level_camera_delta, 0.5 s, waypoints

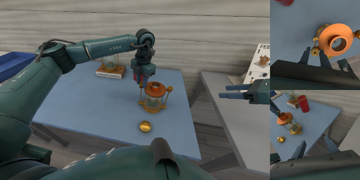R 392 296 296, -46 65 61, 80 0 60, 63. L 34 324 383, -1 100 0, 68 0 -73, 32. Base. Head 13 44. Camera 489, 0 70 72, 100 0 0

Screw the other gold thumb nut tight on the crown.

R500500500 L500500500501374500500 B500500500
